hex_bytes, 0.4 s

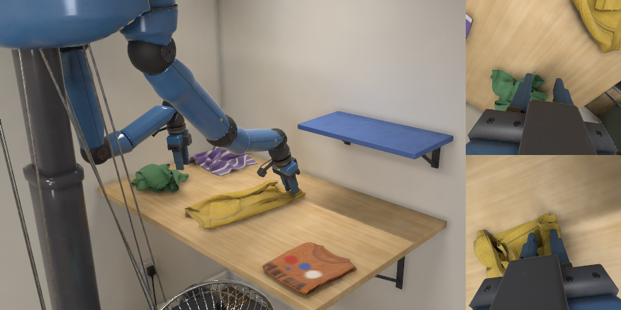R 184 782 1763, 27 93 23, 57 4 -82, 25. L -212 694 1823, 8 100 3, -31 5 -95, 39. Base. Camera 815, -1 34 94, 100 4 0

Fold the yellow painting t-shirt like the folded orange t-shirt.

7F87E280A885818816BC7800800800800800800956800800800
